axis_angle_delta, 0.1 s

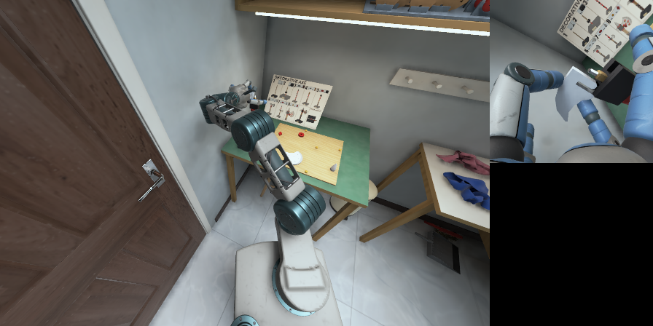R 837 145 351, 86 -41 -31, -19 31 -93, 32, tips 0 -26 156, 98 0 155, 0 25 157, -97 0 156. Base. Camera 17 163 772, 64 0 -77, 0 -100 0

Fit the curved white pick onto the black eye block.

position: 0.2 -0.1 -0.4; rotation: -0.56 -0.83 0.00 1.8; gripper: 1.7; thumb: 0.0 0.9 -0.3; index: 0.0 0.0 0.0; middle: 0.0 -1.4 -0.6; ring: 0.0 0.0 0.0
base: 0.0 0.0 0.0
